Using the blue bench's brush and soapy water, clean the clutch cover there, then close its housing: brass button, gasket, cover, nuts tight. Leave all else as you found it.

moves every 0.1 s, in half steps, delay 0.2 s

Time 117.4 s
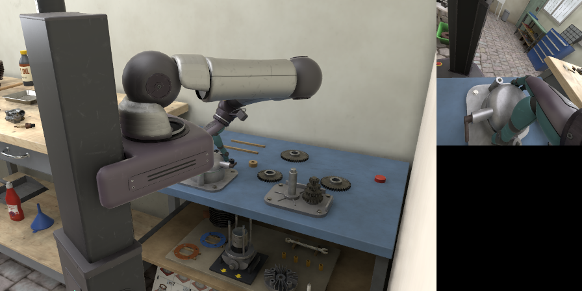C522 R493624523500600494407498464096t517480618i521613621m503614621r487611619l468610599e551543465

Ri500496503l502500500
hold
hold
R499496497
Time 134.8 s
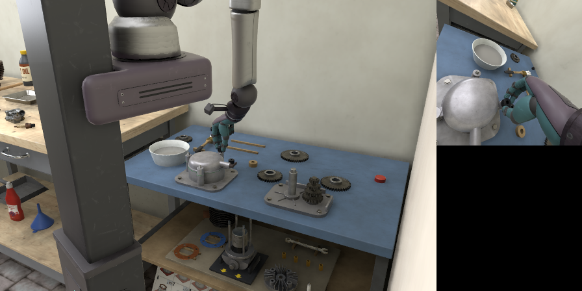C522 R505617538499600501455499589013t515534624i523563625m505560624r490543556l478542551e520479500

R498500496499594497500t503525490m500490496
R499500497499602497500
R499498497498610499500t503524491i498485495
R501498498500612500500
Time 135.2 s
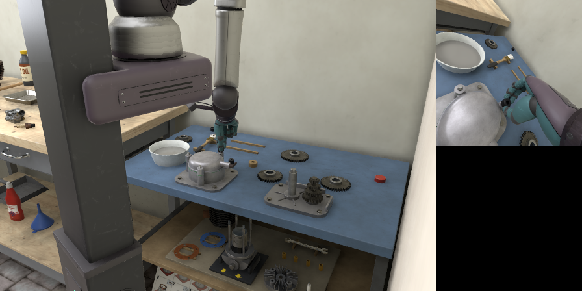C522 R505617538498600501504499600013t514534623i523563625m505561625r490543556l478542551e513478505

R501498498501608498500t504523491i498486495m501491496
R501498498501604498500t504522491i498487495
R500498500501602498500m500492496e418504517
R500498500501600498500t503521492i498488496m500493497e484512506
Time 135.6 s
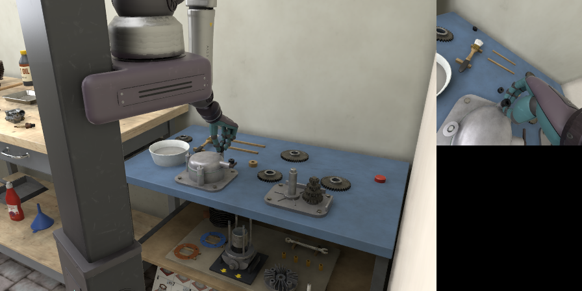C522 R504617538499600501563500578013t513533624i523562625m505560625r490543556l478542551e494478513

R502498501500604500500t503522492e524518500
R503498499499614502500t504523491m500492496
R503498499499624502500
R503498499499630502500
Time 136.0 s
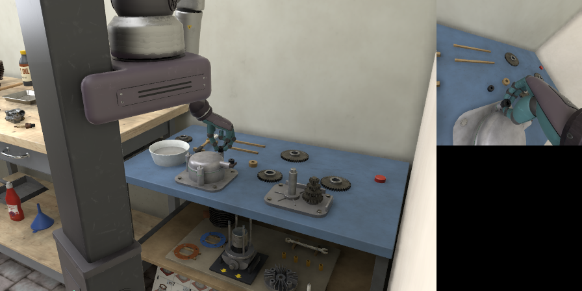C522 R504617538500600502598499521014t513533624i523561625m506560625r490543556l478542551e487479515

R503498499499632502500
R504498498499634502500
R504498498499634502500t506523491
R505498496499634502500
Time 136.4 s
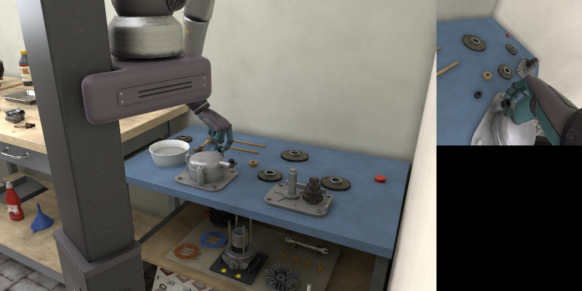C522 R504617538500600501586500449013t512533624i523561625m506561624r490543556l478542551e495485514

R505498496499632502500
R507498497500632500500
R508498496500626500500e583554459
R506498494500608500500t506524491i498488495m500492497e588552451
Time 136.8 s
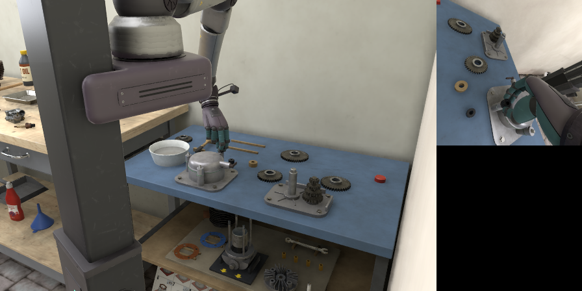C522 R504617539500600501525501403014t513533624i524562625m506561624r490543556l478542551e505495511

R506498494500580500500e576546455
R506498494498546499500e546528468
R506498494498522499500e519514486
hold
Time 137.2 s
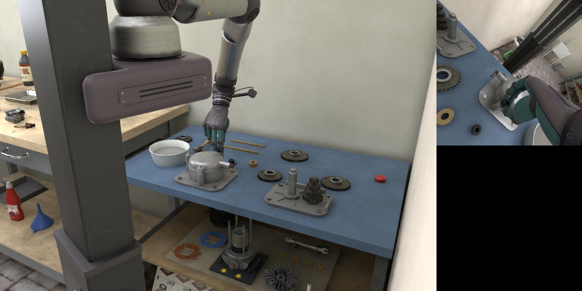C522 R504617539500600501466500406014t513533624i524562624m506561625r490543556l478542551e518503504

Rt506525490i498487495
hold
Rt506521492i498489496m500493497
R503498495499496497500t502509498i499495499m500497499
R502498497499492497500t500499500i500501500m500501500
R501498496499482497500t500497500i500503500m500503500
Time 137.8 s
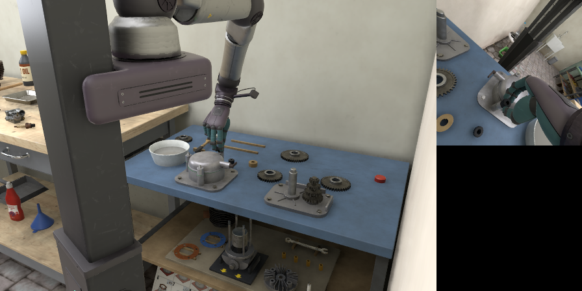C522 R504617539499600500461500408013t514533624i524562624m506561625r490543556l478542551e521505502

R502498497500470500500t500496500i500505500m500505500
R502498497500446500500
R502498497500422500500t500498500i500501500
R499498497501398498500t501497500m500502500r500499502l500499501
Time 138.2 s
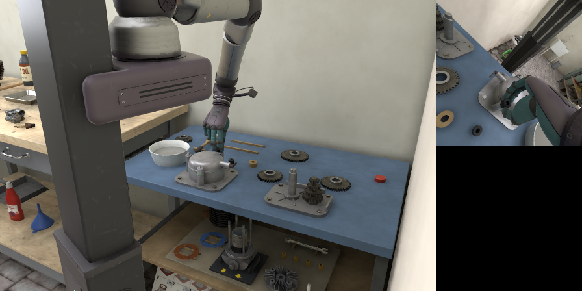C522 R504617539500600500469500405020t513530624i524565625m506564625r490543556l478542551e519504504

R499496497501382498500i499500500r500498506l500498505
R499496497501372498500r500498504l500499504
R499496497498370499500r500498507l500499503e451446522
R501496496498370499500i500501500l501498503
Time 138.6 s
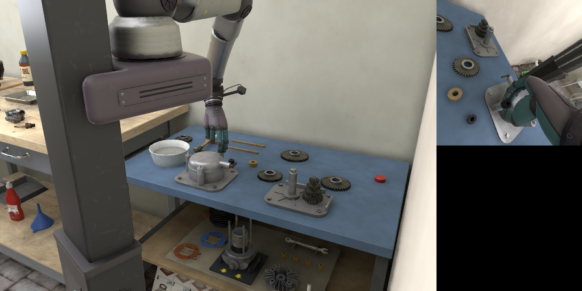C522 R504617538500600501523501403025t514527624i524566625m506567625r490542558l478541552e513500508

R501496496499370497500t501500500r500499505l501498503
R501496496501370498500m500501500
R498498496500370500500i500501501
R499498497500370500500l500501501
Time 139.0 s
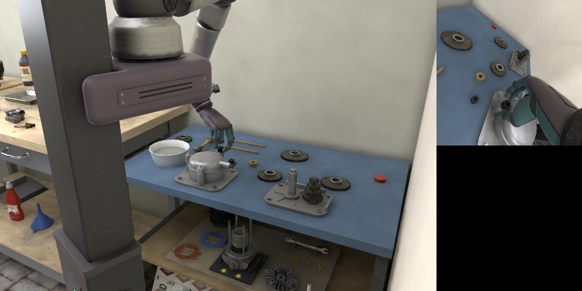C522 R505616538500600500585500447026t514526624i523567625m506567625r491540565l479538557e505491511

R499498497500370500500
R499498497501372498500
R496498495500374500500l500500501
R496498495500374500500
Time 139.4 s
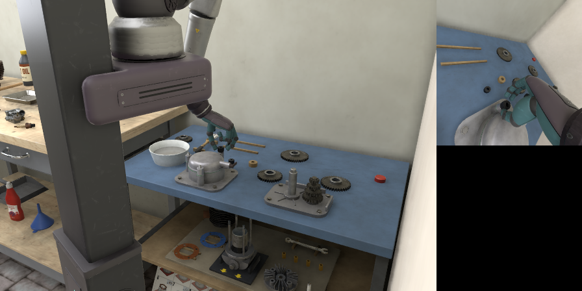C522 R505616538500600500598500521028t515526624i523568626m506568625r490540566l479539559e501482511

R499498494502376501500e583494462
R501500496502376501500e616502443
R501500496502376501500e651516412
R499500497502376501500e685534369
